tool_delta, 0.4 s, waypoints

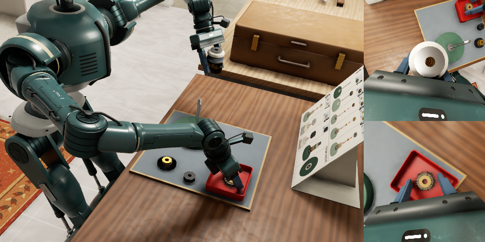R 207 743 795, 44 87 22, 45 0 -90, 64. L 159 588 1167, 32 87 -38, -78 1 -63, 55. Base. Camera 1636, 5 57 82, 100 -8 0

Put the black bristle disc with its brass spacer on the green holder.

R497470445500500500503 L500500499500500500490 B500500500
